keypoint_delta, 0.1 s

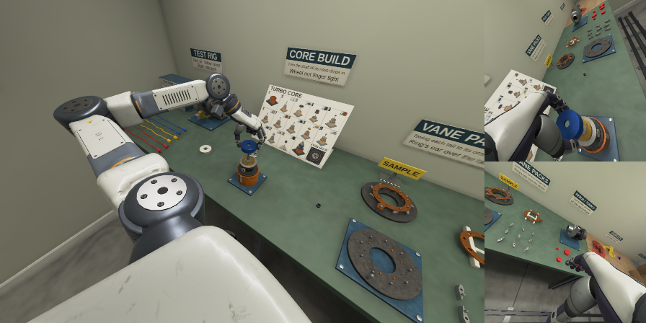R 530 247 -362, 0 100 0, 84 0 55, 96, tips 15 -12 123, 21 106 124, 4 106 125, -13 107 122, -28 104 102. L 25 364 477, 0 100 -1, -100 0 7, 53, tips 15 -12 124, 24 -80 125, 6 -80 125, -10 -43 56, -22 -42 51. Base. Head 57 43. Camera 1422, 0 69 73, 100 0 0

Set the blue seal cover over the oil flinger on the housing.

R500500500 L500505500514500499486500501t502477497i499512498m500511497r500501500l501501501 B500500500 E499500
